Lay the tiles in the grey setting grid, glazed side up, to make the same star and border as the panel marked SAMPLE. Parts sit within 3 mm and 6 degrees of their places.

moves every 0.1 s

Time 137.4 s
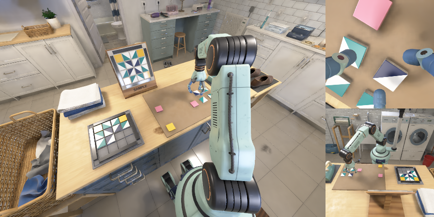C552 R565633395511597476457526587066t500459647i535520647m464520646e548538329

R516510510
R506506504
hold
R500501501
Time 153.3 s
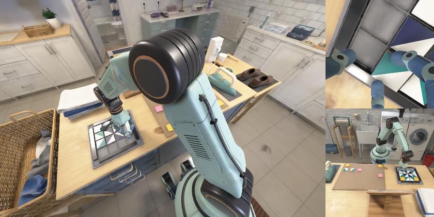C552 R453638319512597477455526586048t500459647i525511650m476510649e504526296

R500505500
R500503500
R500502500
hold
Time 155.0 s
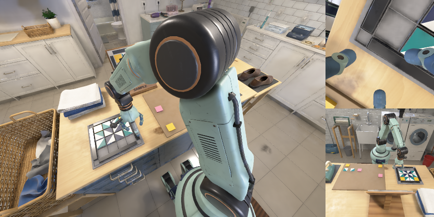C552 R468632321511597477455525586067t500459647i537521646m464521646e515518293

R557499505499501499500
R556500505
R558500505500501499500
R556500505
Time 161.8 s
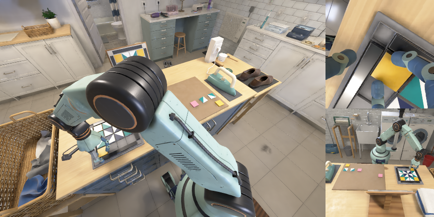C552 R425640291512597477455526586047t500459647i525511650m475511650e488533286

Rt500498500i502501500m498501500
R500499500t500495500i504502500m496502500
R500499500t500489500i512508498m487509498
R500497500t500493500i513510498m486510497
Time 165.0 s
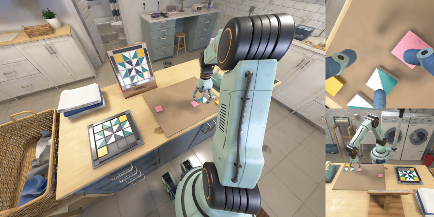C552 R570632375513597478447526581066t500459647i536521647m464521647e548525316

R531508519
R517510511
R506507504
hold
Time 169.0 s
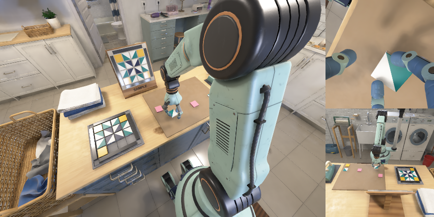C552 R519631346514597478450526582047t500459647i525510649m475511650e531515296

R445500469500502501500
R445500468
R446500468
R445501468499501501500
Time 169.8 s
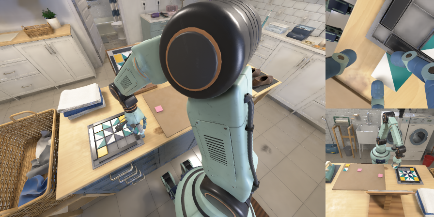C552 R469631316514597478452526584047t500459647i525510649m475511650e515517291

R446501469
R446500469499502502500
R449501470
R454502472500501501500
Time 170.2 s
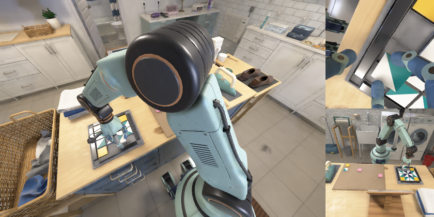C552 R446631303513597477454526585047t500459647i525510649m475511650e503522289

R466505480
R480507489
R491505496
R498502499
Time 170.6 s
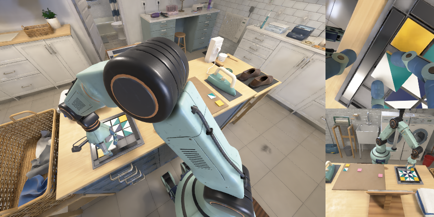C552 R436633297513597477454526585047t500459647i525510649m475511650e497526287

hold
hold
R500508500500501500500
R501514500500502500500
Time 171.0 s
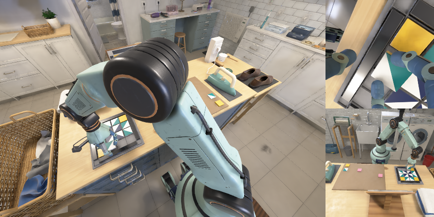C552 R436635297512597477455526585047t500459647i525510649m475511650e496527288

R501513500
R500508500
R500505500
R500503500
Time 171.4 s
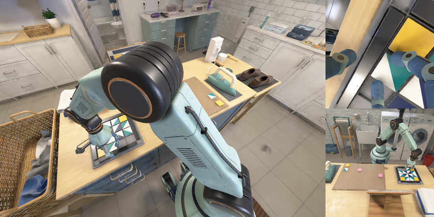C552 R436639297512597477456526586047t500459647i525510649m475511650e495528288

R500502500
hold
hold
Ri490498497m510498497
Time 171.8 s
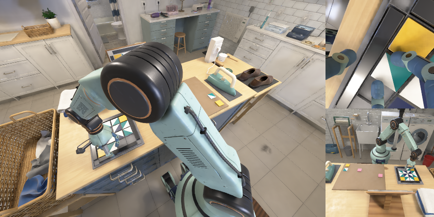C552 R436640297512597477456526586047t500459647i525510649m475511650e495528288

Ri497499499m504499499
R500499500t500499500i501501500m499501500
Rt500496500i503502500m497502500
R500499500t500494500i505503500m495503500
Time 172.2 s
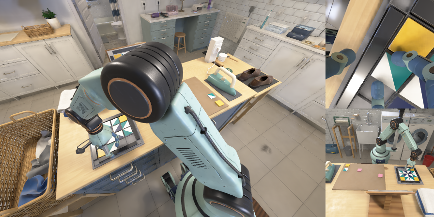C552 R436639297512597477456526586049t500458647i525511649m474511650e495528288

R501497500t500491500i515510498m485510498
R503491502t500497500i512510498m489509498
R507486505t500502500i507507498m494507498
R522483513t500507500i501503499
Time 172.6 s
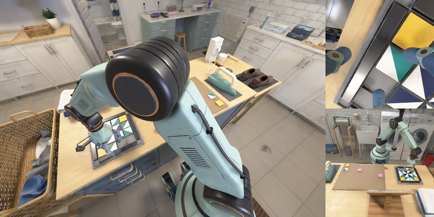C552 R439635299512597477455526586071t500454647i537520647m463521648e497526288

R538484522t500507500i499501499m501500499
R548490528500501500500
R553497531i499500500
R555500533
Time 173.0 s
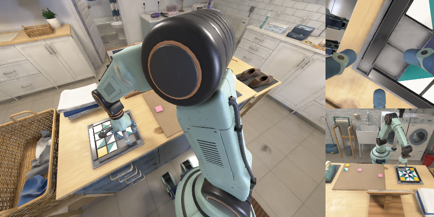C552 R461631311511597477456526586066t500459647i536521647m464520647e511519290

R555500533
R555500533500500499500
R556500533
R554500532
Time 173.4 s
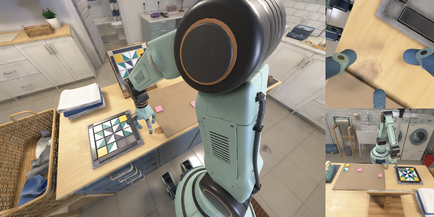C552 R485631325511597476457526586066t500459647i536520647m464520647e522515291

R555500533
R556500533501501499500
R556501533
R555500533
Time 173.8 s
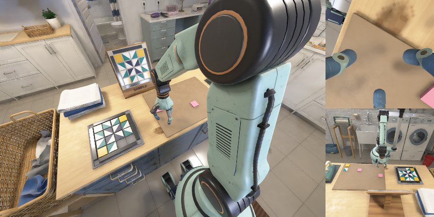C552 R509631339510597476458526587066t500459647i536520647m464520647e529514294

R554500533
R555500533
R556501533
R556501534
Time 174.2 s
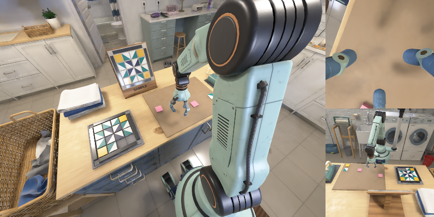C552 R533631353510597476458526587066t500459647i536520647m464520647e535516300

R555500533500501498500
R555500533
R555501533501500499500
R555501533
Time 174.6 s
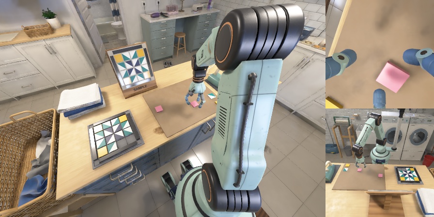C552 R555631366510597476459526587066t500459647i536520647m464520647e543521310

R555501533
R556501533
R554501532
R552503531500501499500
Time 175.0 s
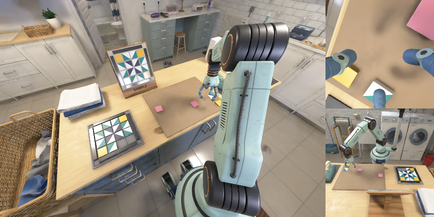C552 R579631380510597476459526587066t500459647i536520647m464520647e554530321

R548505528
R534509520501500499500
R518511511
R507507505
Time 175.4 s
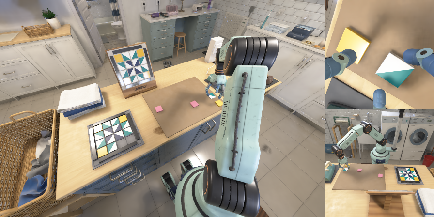C552 R594634388510597476459526588066t500459647i536520647m464520647e562539328

hold
R500500500
hold
R500501500
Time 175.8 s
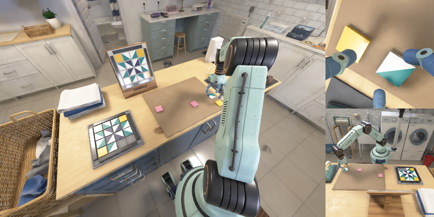C552 R594635389511597477460526588066t500459647i536520647m464520647e562539329

R500507501
R500512501
R500511500
R500507500
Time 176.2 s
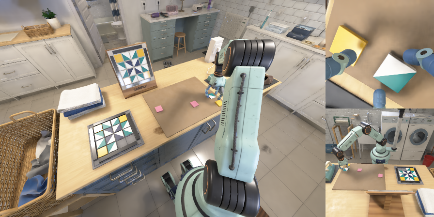C552 R594639389511597476460526588066t500459647i536520647m464520647e562541330

R500503500
hold
hold
Ri491495500m510495500
Ri491495501m509495501
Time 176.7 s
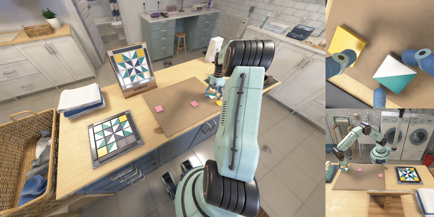C552 R594640389511597477460526588060t500459647i532518647m468518647e562541330

Ri491495501m510495501
Ri490494500m510494500
Ri489494499m511494499
Ri490494499m511494499
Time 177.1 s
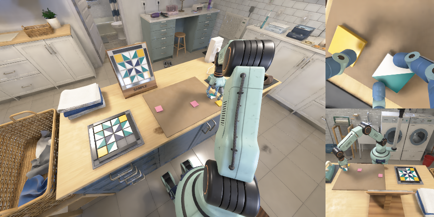C552 R594639389511597477460526588049t500459647i525513649m475513649e562541330

Ri487494497m514495497
Ri486495497
Ri486497496
Rm513497496
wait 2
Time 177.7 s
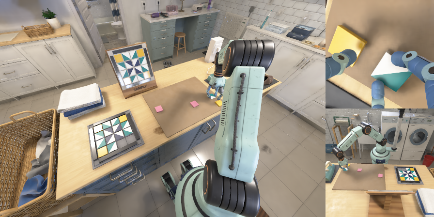C552 R594639389511597477460526588047t500459647i525511649m475511649e562541330

R499493499
R495485496
R479481487
R462483478
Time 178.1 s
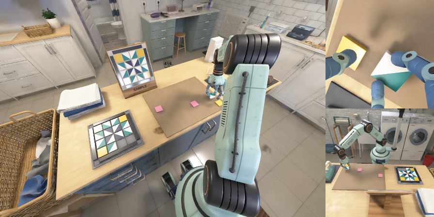C553 R588633385511597477459526588047t500459647i525511649m475511649e559536326

R450488472
R446496469499499500500
R444499468
R445499468
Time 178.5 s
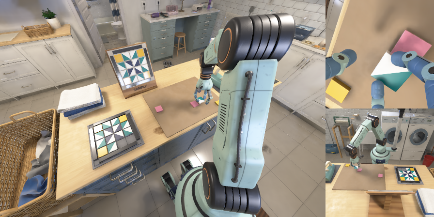C552 R565631371512597477459526587047t500459647i525511649m475511649e548525316

R444499467
R443500467500499501500
R444500467
R443500466
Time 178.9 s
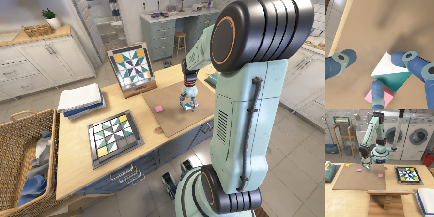C552 R540631357512597478458526587047t500459647i525511649m475511649e539518305

R444500467499500501500
R443500467
R443499468
R444499468499499501500
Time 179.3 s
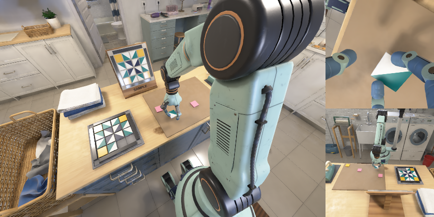C552 R515631343512597477457526587047t500459647i525511649m475511649e532515296

R443500467
R443501467
R444500468
R443500467500500501500
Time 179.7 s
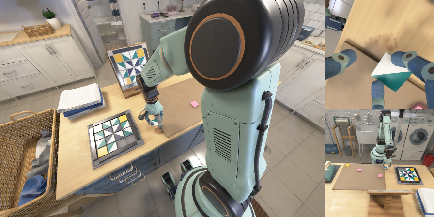C552 R491631328513597477456526586047t500459647i525511649m475511649e525514292

R443500467500499501500
R444500468
R442500467
R443501467499500501500
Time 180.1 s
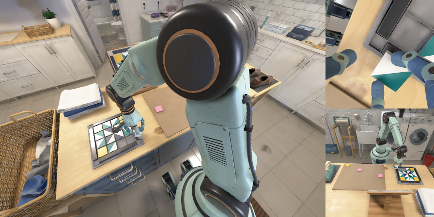C552 R466631314513597478455526586047t500459647i525511649m475511649e516517290

R447501469
R452502472
R465505481499499502500
R479507489
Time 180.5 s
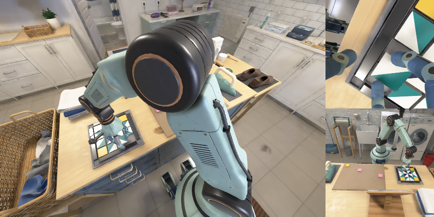C552 R448633304513597477454526585047t500459647i525511649m475511649e505521289

R491505495
hold
hold
hold
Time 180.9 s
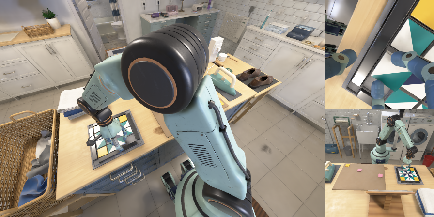C552 R447634303512597477454526585047t500459647i525511649m475511649e503522289

R500507501500501500500
R501513501500502500500
R501513500
R500509500
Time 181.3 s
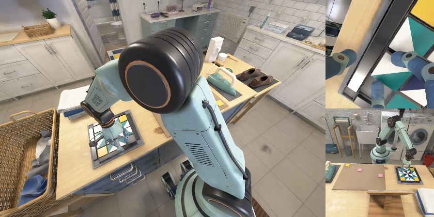C552 R447638303512597477456526586047t500459647i525511649m475511649e502524290

R500505500
R500503500
hold
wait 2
Ri493499498m507499498
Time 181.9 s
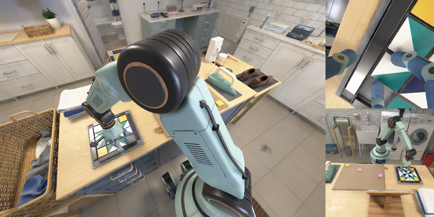C552 R447639303512597477456526586047t500459647i525511649m475511649e501525290

Ri499500500m501500500
Rt500498500i502501500m498501500
Rt500495500i504502500m496502500
R500499500t500489500i513508498m487508498
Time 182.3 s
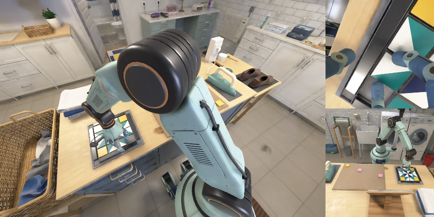C552 R447639303512597477456526586050t500457647i526511649m474512649e501525290

R500497500t500494500i514510498m487509498
R502491501t500500499i513511497m492507498
R508486503t500506500i506507498m498504499
R524483511t500508500i499502499m501501499
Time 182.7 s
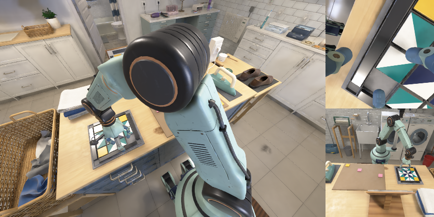C552 R450635304512597477455526586072t500455647i539522646m463520647e504522290

R541484519i497499500
R552490523t500503500
R558496525500501499500
R558500526i499499500
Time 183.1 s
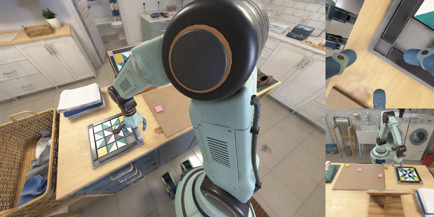C552 R473631314511597476456526586067t500459647i536521646m464520647e517516289

R558501527
R559500527
R559500526501500499500
R559500526
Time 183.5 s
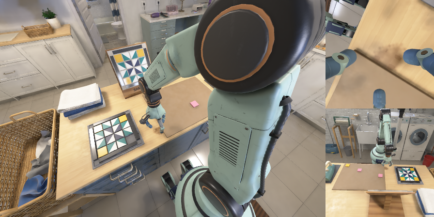C552 R499631326510597477457526586066t500459647i536521646m464520647e528512289

R560500527500501499500
R560500527
R559500526
R559500526501500498500
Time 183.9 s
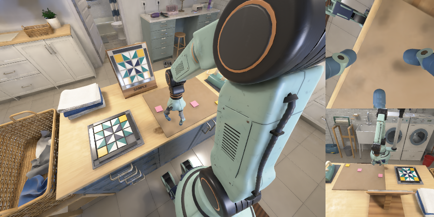C552 R525631337510597476458526587066t500459647i536521646m464520647e535512290

R559501527
R561501528
R559500527
R560500527500501499500
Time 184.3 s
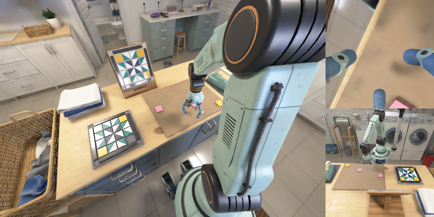C552 R548631347510597476458526587066t500459647i536521646m464520647e541514297

R559501526
R560501527
R560501527
R560501527
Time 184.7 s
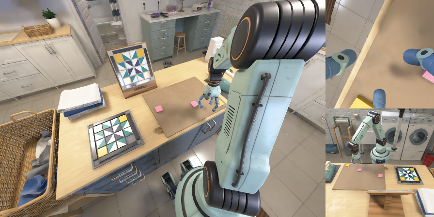C552 R574631358510597476459526587066t500459647i536521646m464520647e550519307

R559501526501500498500
R556503525501501498500
R551505522
R536508516
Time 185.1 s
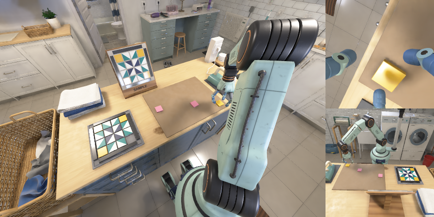C552 R600632369510597476460526588066t500459647i536521646m464520647e561527317

R520510510
R508507504
hold
hold
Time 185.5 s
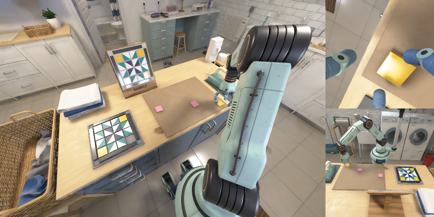C552 R604635371511597476460526588066t500459647i536521646m464520647e564530319

hold
R500507502
R501514502
R501513501
